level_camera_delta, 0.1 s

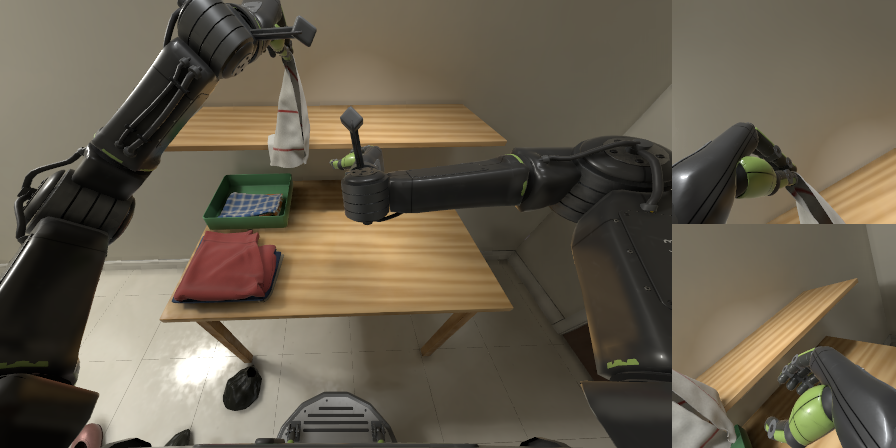R 22 267 467, -53 39 75, 82 0 58, 44, tips 15 17 124, 21 76 125, 4 76 126, -13 76 121, -27 78 109. L -102 84 564, 13 64 76, -1 76 -65, 0, tips 17 -42 126, 23 -52 126, 8 -49 126, -13 -47 122, -28 -49 109. Base. Head 0 46. Camera 678, 0 72 69, 100 0 0

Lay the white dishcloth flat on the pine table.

R487502502501504501500t500500500m500500500l500500500 L506501500500498500500t501468485i496519492m497510494r500500500l500500500 B500500500
